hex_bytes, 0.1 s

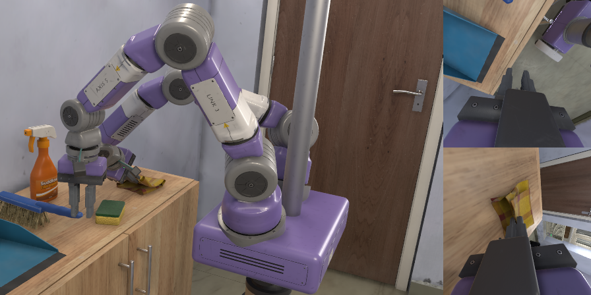R -221 626 1562, 36 66 66, 31 -75 58, 3. L -266 525 1094, 0 100 0, 100 0 -2, 22. Camera 668, 3 31 95, 100 -8 0

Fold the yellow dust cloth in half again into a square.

7FD7C68027F38017FFFFF800800800800800800C34
